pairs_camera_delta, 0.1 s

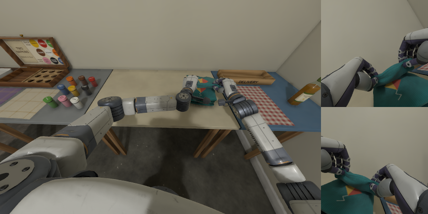R 325 -125 640, -21 -16 96, 11 -98 -14, 0, tips 20 45 122, 21 61 126, 3 58 125, -12 53 122, -28 55 109. L 214 -139 654, 44 -8 90, -11 98 14, 0, tips 15 -44 122, 19 -60 126, 4 -58 125, -12 -52 121, -28 -54 109. Base. Camera 511, 0 -67 -75

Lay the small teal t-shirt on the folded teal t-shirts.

R: position x=-2 y=+15 z=+2 rotation rx=-0.5 ry=+0.0 rz=+0.0 thumb thumb_x=-1 thumb_y=+24 thumb_z=-14 index index_x=-1 index_y=-20 index_z=-8 middle middle_x=+1 middle_y=-9 middle_z=-4 ring ring_x=+0 ring_y=+0 ring_z=+0 | L: position x=-1 y=+14 z=+2 rotation rx=-0.2 ry=+0.0 rz=+0.1 thumb thumb_x=+4 thumb_y=-24 thumb_z=-13 index index_x=+0 index_y=+19 index_z=-8 middle middle_x=+1 middle_y=+9 middle_z=-5 ring ring_x=+0 ring_y=+0 ring_z=+0 little little_x=+0 little_y=+0 little_z=+0 | base forward=+0 left=+0 turn_left=+0.0
